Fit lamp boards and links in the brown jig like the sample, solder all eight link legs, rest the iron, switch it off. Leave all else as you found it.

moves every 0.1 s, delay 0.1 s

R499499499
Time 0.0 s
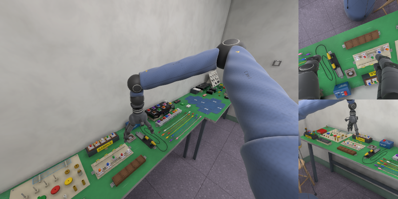C527 R481632385500600500406500467152t500408677i515590678m485590678e583511375 E481526

R499499498 B503498502
B512493508
B522486515
B531481520
B538477525
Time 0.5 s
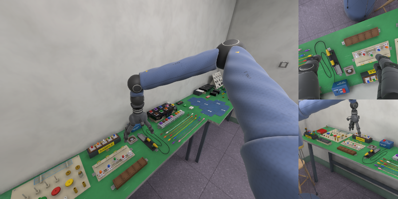C526 R481632387500600501406500467152t500408677i515590678m485590678e584511375 E481526

B540476527
R499497497 B539477526
B534479522
B526484517
B516490511
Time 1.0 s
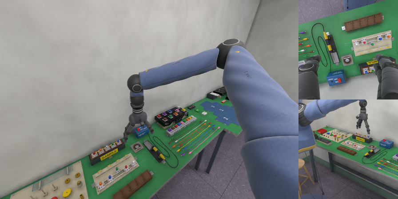C527 R480633385500600500406500467152t500408677i515590678m485590678e583511374 E481526

hold
hold
hold
hold
hold
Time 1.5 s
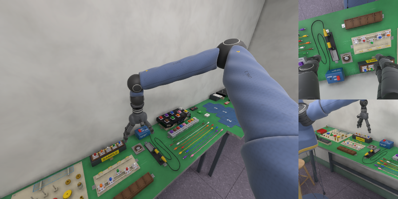C527 R481632385500600501406500467152t500408677i515590678m485590678e583511376 E481526

R500500500 E503506
E515527
E532557
R499498498 E547582
E551589
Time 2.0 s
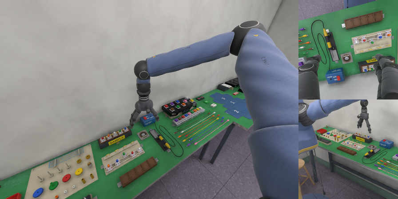C535 R493629387500600500403500474152t500408677i515590678m485590678e595507369 E485534

E542574
hold
hold
hold
hold
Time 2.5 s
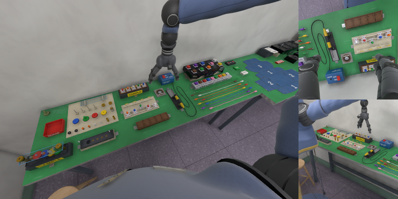C552 R521623388500600500400500491152t500408677i515590678m485590678e617501353 E495552

hold
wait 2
R498504508501498501500t500506500i500494500m500494500
R496511519502497502500t500512500i500488500m500488500
R495519531502496502500t500511500i500489500m500489500
R494524540503494503500t500509499i500490499m500490499e494519511
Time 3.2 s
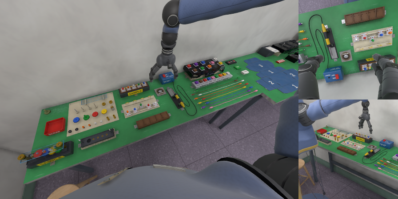C552 R520626394498600502401498488141t500417677i515581679m485581679e617503354 E495552

R494527543504493504500t500507499i500490499m500490499e493520511
R494527543505493504500t500506500i500490500m500490500e493522511
R494527544505493504500t500506500i500495500m500495500e494524511
R494527544505493504500t500501500i500499500m500499500e493525511
R494527544505493504500t500502501i500494500m500494500e491524511
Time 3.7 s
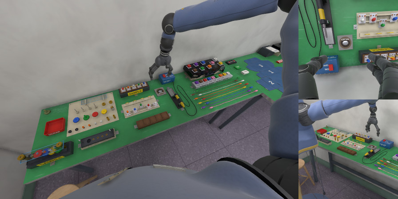C552 R517642419491599506403493475117t500428677i515568678m485568678e612514361 E495552

R494526542505493504500t500500499i500499500m500499500e491524510
R495523539505494504500t500502500i500499500m500499500e492523509
R495519532504495503500t500511501i500494501m500494501e492521508
R496514520503497502500t500503500i500501500m500501500e494517506
R497512510503498502500e497514504
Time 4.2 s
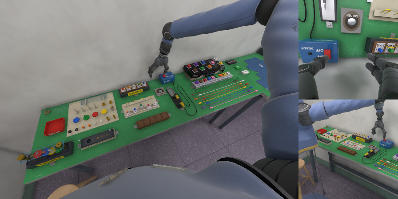C553 R514656439484598510408489464107t500434677i515563679m485563679e606525366 E495552

R498509504502499501500e499509502
R500508501
R499506499
Rt500498500
hold
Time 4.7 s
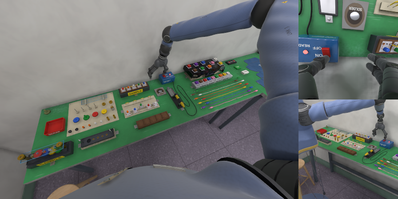C552 R514659442484598512408489462111t500433676i515566678m485566678e604528368 E495552

hold
R500491499t500498500
R500480497499500501500t500503500i500496500m500496500
R503470488497500498500t500512500i500488500m500488500
R506467477495500494500t500512500i500488500m500488500e494475497
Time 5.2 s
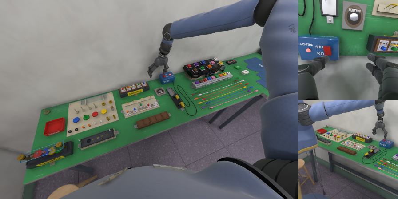C553 R514654441484598511408489462108t500434676i515564678m485564678e605526366 E495552

R506469465493501490500t500509500i500488500m500488500e488472498
R504476457492501489500t500505500i500488500m500488500e483476500
R496490452494500491500t500504500i500488500m500488500
R487503451496500495500t500505500i500488500m500488500
R481512451t500510500i500488500m500488500
